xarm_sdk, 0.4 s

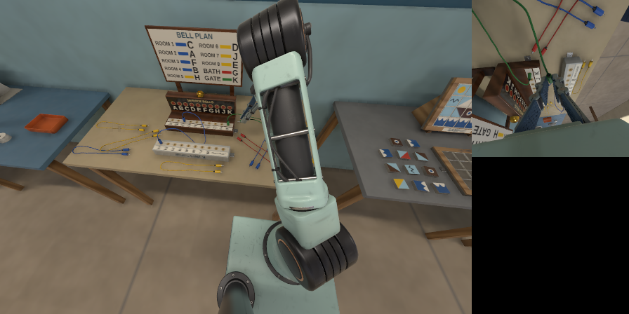R 546 174 171, -12 46 -88, -97 -23 1, 13. Base. Camera -10 144 687, 54 7 -84, 13 -99 0
arm.set_servo_cartesian([546.1, 173.6, 171.4, 179.5, 28.6, -76.8])
arm.set_gripper_position(78)
base.move(0.0, 0.0, 0.0)

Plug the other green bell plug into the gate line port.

arm.set_servo_cartesian([538.5, 203.8, 177.4, 179.9, 16.2, -47.6])
arm.set_gripper_position(0)
base.move(-0.1, 0.2, 0.0)
